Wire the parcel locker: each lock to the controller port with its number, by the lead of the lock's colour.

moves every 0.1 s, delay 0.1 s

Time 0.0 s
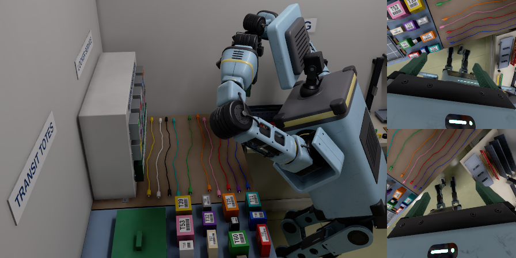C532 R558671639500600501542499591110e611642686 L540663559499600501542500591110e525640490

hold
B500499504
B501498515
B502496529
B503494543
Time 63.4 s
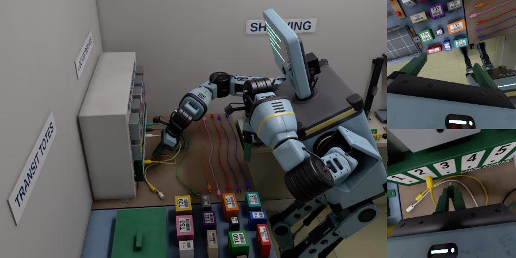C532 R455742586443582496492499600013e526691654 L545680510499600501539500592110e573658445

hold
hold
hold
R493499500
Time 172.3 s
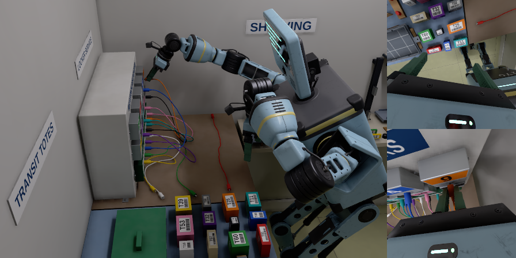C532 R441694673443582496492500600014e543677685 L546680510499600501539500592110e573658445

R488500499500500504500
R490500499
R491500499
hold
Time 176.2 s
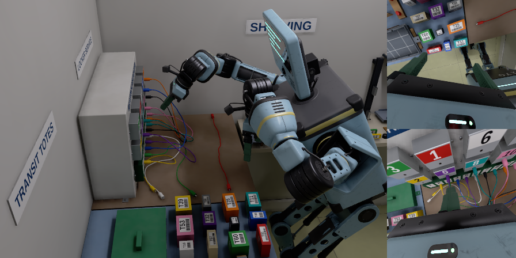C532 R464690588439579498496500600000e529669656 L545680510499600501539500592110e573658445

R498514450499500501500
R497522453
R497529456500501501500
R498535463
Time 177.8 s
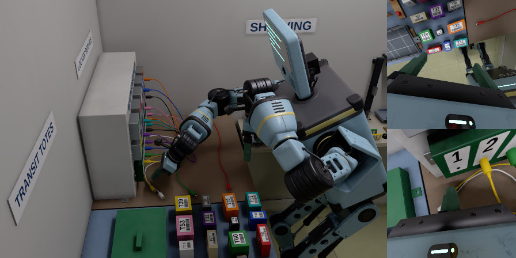C532 R456747554436577500499500600000e524697623 L545680510499600501539500592110e573658445

hold
hold
R492509501500501500500
R484519502
R481525501
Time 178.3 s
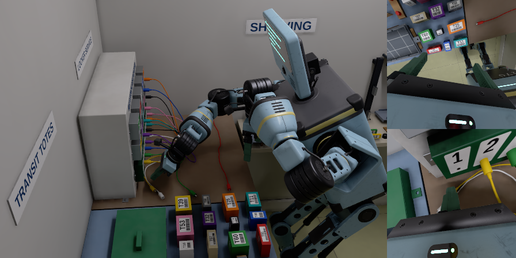C532 R453749554436577500500500600000e525699621 L545680510499600501539500592110e573658445

R480524501500501501500
R485520500
R492514500
R500507501
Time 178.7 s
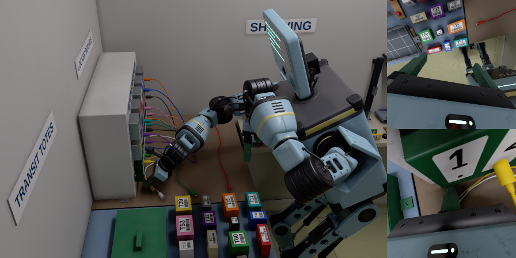C532 R446759554436577501501500600000e526704615 L545680510499600501539500592110e573658445

R508502501
R514500501
R517500501e497496513
R519501501
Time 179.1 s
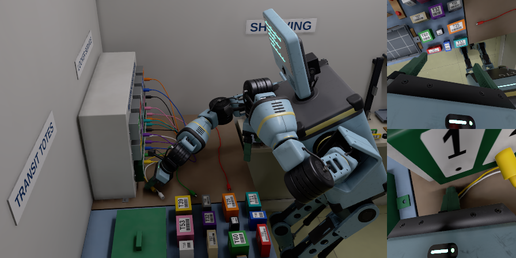C532 R450760555435576500501500600000e525704619 L545680510499600501539500592110e573658445

R521502501
R523502500
R524503501
R522503500
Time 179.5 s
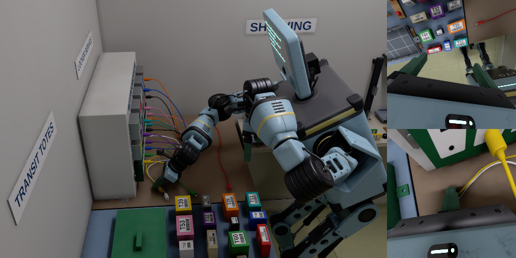C532 R459759555435576500501500600000e525704625 L545680510499600501539500592110e573658445

R520503500
R518503500e499498506
R514501501500499499500
R507492499500497499500
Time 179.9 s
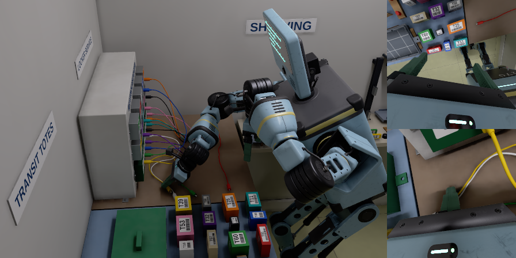C532 R467759556435576500501500600000e524703628 L545680510499600501539500592110e573658445

R501484498501495499532
R498484498501490499500
R499491497501485499500
R500495497500482499500
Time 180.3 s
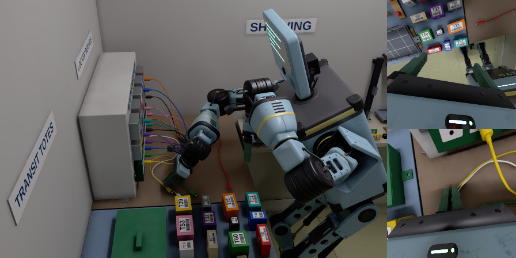C532 R468754555436577493489499599020e524700632 L545680510499600501539500592110e573658445

R500496497500482499500e500493517
R501495497501482500500
R502495496501482500500
R503496497500482499500
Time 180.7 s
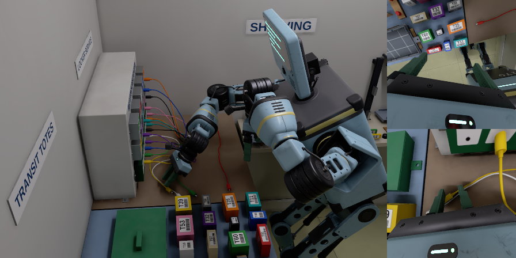C532 R468752553441578478462498593032e524698639 L545680510499600501539500592110e573658445

R503496497500482499500
R503496497501483499500
R504496496501483499500
R504497497501482499500e501494508
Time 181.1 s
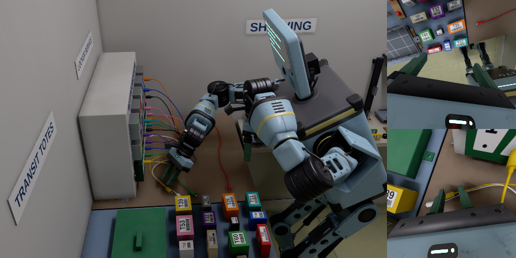C532 R469751552451579464439498579032e524697644 L545680510499600501539500592110e573658445

R504497497500482499500e501494508
R504497497500482500500
R506498497501482500500
R506497497501482499500
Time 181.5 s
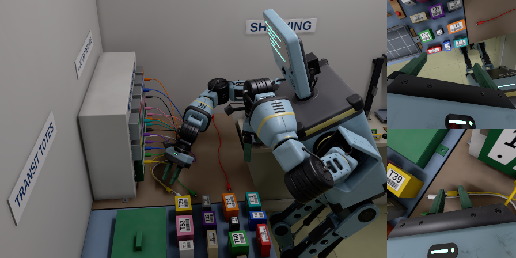C532 R471749551463580452420498559032e524695646 L545680510499600501539500592110e573658445

R506498497501482499500
R506498497501482499500
R506498498501482499500
R506498498501482500500
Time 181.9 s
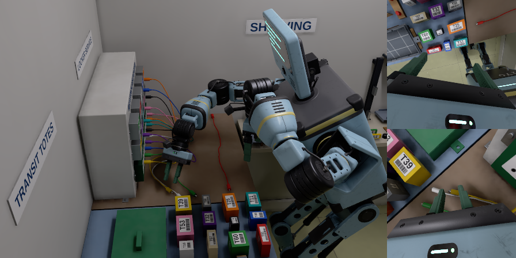C532 R474748550479581445407499536032e524697646 L545680510499600501539500592110e573658445

R507499498501483500500
R507501498501485499500e499502493
R505504499500489499500
R503503499500494500500
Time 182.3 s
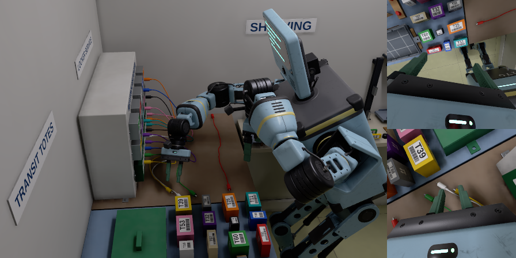C532 R477748549493582443401500512032e524699643 L545680510499600501539500592110e573658445

hold
hold
hold
hold
R503504496500492500500
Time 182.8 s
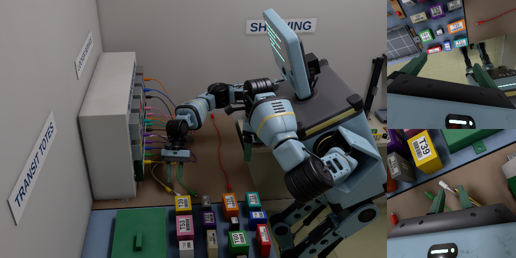C532 R478749549495582443400500509032e524699643 L545680510499600501539500592110e573658445

R506508491500484500500
R507510489500482500500
R507510489500481500500
R507510490500481500500
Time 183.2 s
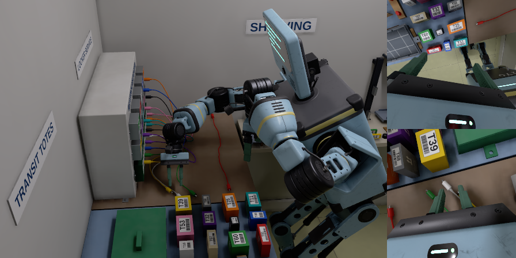C532 R480752545508582443401500487032e524703634 L545680510499600501539500592110e573658445

R507511491500482501500
R505513493500483501500
R505514495500484500500
R504513495500491500500
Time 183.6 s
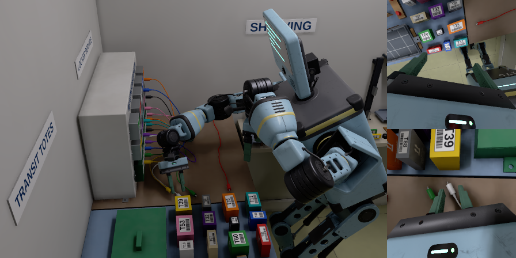C532 R483757541523582447408500460032e525706622 L545680510499600501539500592110e573658445

R503511496500497500500
R501507498
hold
hold
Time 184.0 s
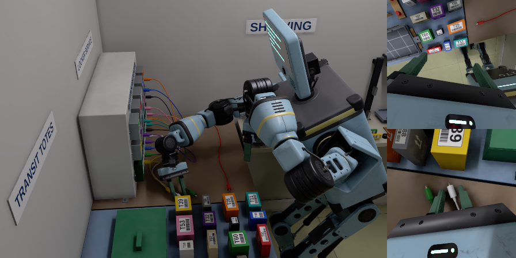C532 R484761540526582448411500455032e526708620 L545680511499600501539500592110e573658445

R500502500500500500468
hold
hold
hold
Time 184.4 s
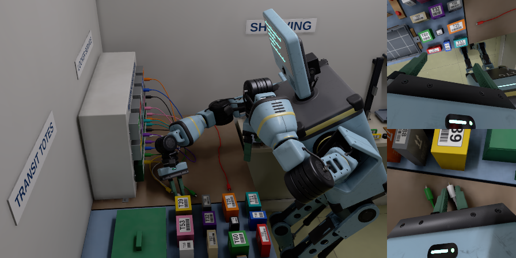C532 R484761540526582448411500455014e526708620 L545680510499600501539500592110e573658445

hold
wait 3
R503486501501504500500e497491516
R508471503501509500500e494484533
R515468508500512500500
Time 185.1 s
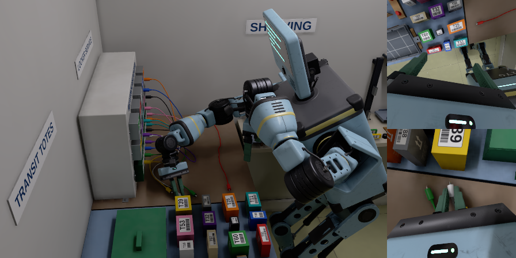C532 R485757540524582448409500459013e525704627 L545680510499600501539500592110e573658445

R522475512500513500500
R524476515500514500500
R526473520499516499500
R526471524499518499500
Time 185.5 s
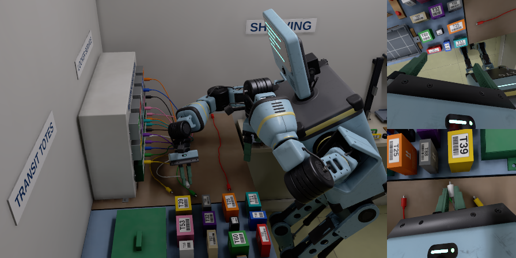C532 R494745546511582444402499479013e525698648 L545680510499600501539500592110e573658445

R523468528500519499500e509473542
R519467529500519499500e512471540
R517467531500518499500
R515467532501518499500
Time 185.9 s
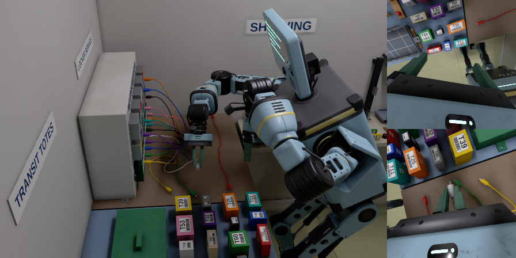C532 R503731559495582442400500508013e530687666 L545680510499600501539500592110e573658445

R512466533501519499500
R510466534500519500500
R507468536500519500500
R503469538500519499500e523481528
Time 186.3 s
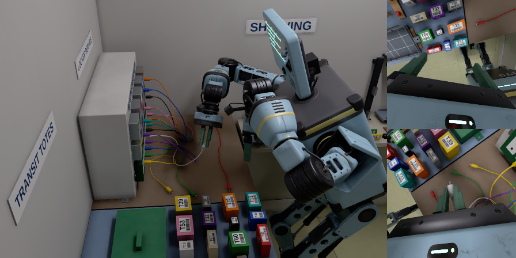C532 R508716574479582446407499536013e538678680 L545680510499600501539500592110e573658445

R499470540500519499500e524482526
R494473541501519500500
R488477542501518500500
R482480543500519499500
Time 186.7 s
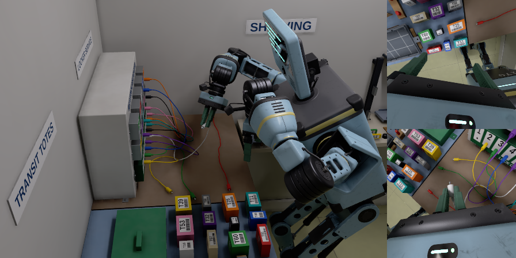C532 R507704592464582455421500562013e548673690 L545680510499600501539500592110e573658445

R476483543500519499500
R471485540500519500500e512495509
R467485536500519500500e507493504
R462485531500519500500
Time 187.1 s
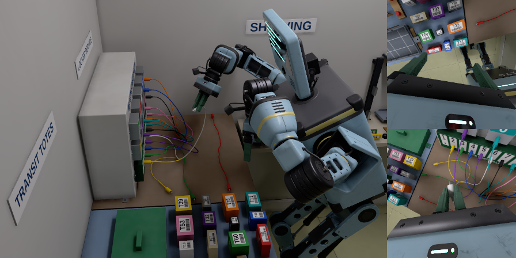C532 R495696610454582466442501582013e554671695 L545680510499600501539500592110e573658445

R458486522501519500500
R455487512501519500500
R452489504500519501500
R451496499500519501500e476489469
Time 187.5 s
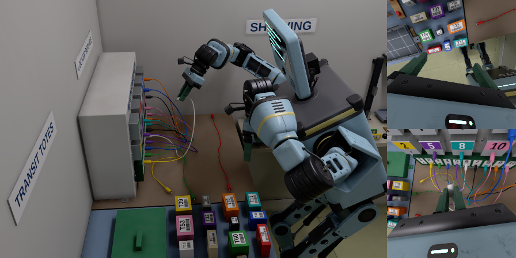C532 R476690618446582481468501595013e547668687 L545680510499600501539500592110e573658445

R452507497500518500500e476492467
R457513497500514501500
R465512497501507501500
R475506498
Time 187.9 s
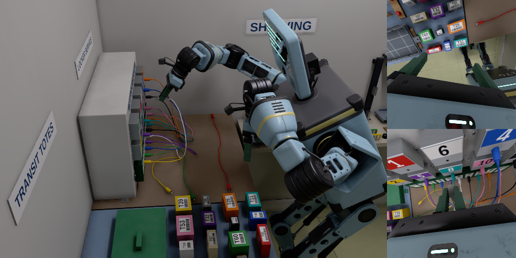C532 R457693617443582495491500600013e538666675 L545680510499600501539500592110e573658445

R488503498
hold
hold
hold
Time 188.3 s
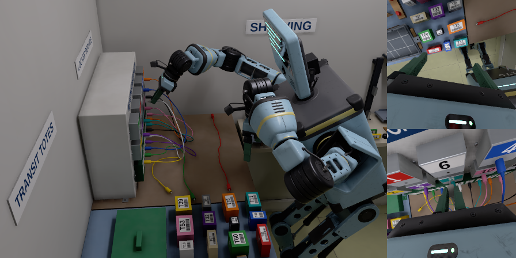C532 R452694617443582495491500600013e536667672 L545680510499600501539500592110e573658445

hold
R493500500
R486500500
R486500499
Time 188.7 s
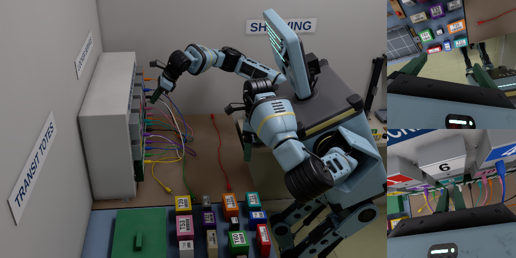C532 R449694617443582495491500600013e535667670 L545680510499600501539500592110e573658445

R489500498
R491500499
R491500499
R490500500499500501500
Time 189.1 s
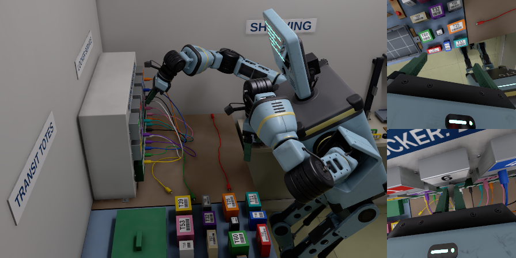C532 R445694616443582495491500600013e533667667 L545680510499600501539500592110e573658445

R490500499499500503500
R489500499
R489500499500500504500
R488500500
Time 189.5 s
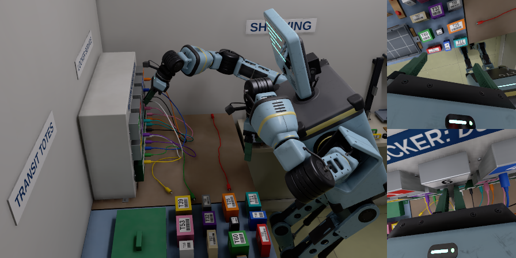C532 R444694616443582495491500600013e533668666 L546680511499600501539500592110e573658445

hold
hold
R492500500500501503500
R495499500500501502500
R499499500500500501500e502495502
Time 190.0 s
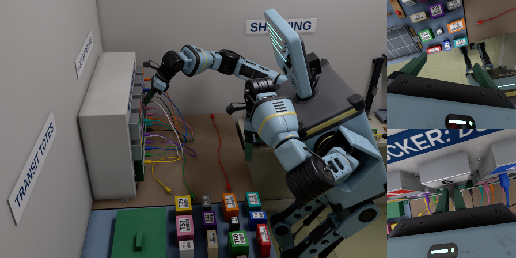C532 R444694616442582495491499600013e533668666 L546680510499600501539500592110e573658445

R501499500499500500500
R502499500
R502499500500500500500
hold
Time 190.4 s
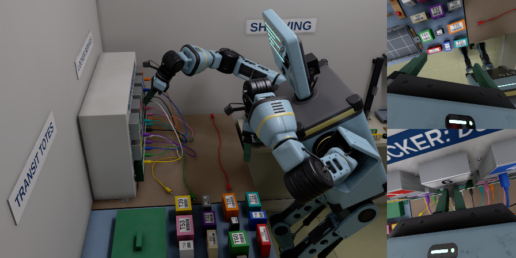C532 R444694616443582495491500600013e534667667 L545680510499600501539500592110e573658445

hold
R501499500500500500500
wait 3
R500500500
hold
hold
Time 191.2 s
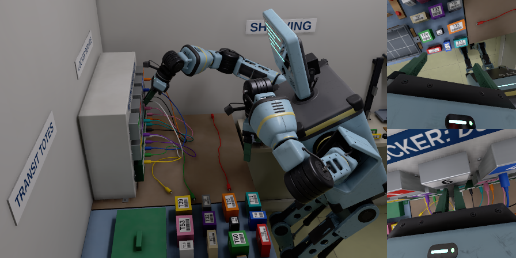C532 R444694616442582495491500600013e533667667 L545680510499600501539500592110e573658445

hold
R500500500500500500519
hold
hold
hold
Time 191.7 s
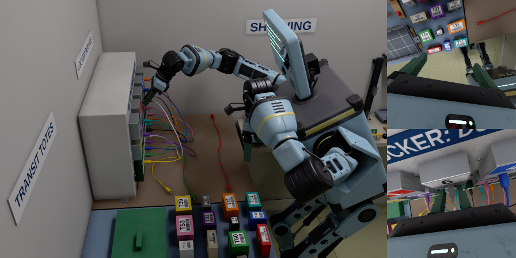C532 R444694616442582495491500600032e533667667 L545680510499600501539500592110e573658445

R502497500
R510486499500498500500
R519477496500495500500
R530482488500490500500
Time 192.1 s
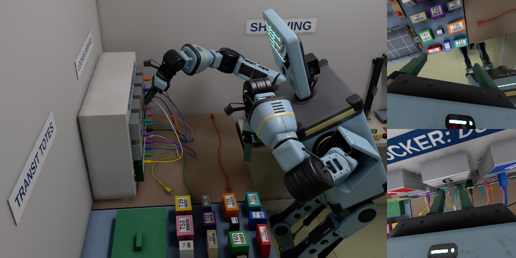C532 R447690616443582494489500599032e535665669 L545680510499600501539500592110e573658445

R537494479500485500500
R540504475500482499500e509503517
R539511473500481499500e508504515
R539516473500481500500e506507513
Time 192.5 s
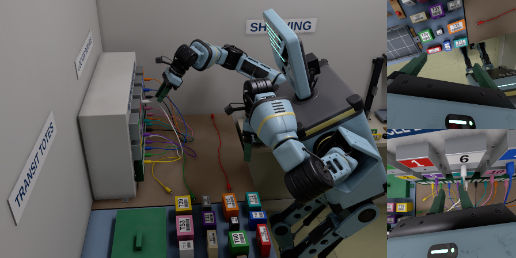C532 R463688607446582481467500594032e539666676 L545680510499600501539500592110e573658445

R538518474500482500500e505510512
R538521475500482500500e504512511
R537523477500482500500e503512509
R536525478500482499500e503512509
